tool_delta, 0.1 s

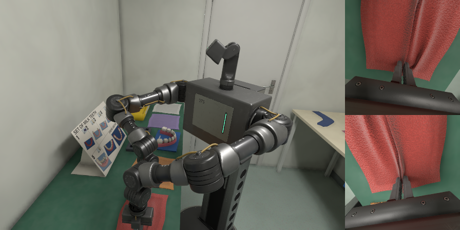R -75 771 720, 0 100 -1, -100 0 7, 6. L -92 771 535, 0 100 1, 100 0 -8, 6. Base. Camera 1588, 2 43 90, 100 -6 0

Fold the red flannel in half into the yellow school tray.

R500502485500500500498 L498501486500500500499 B500500500
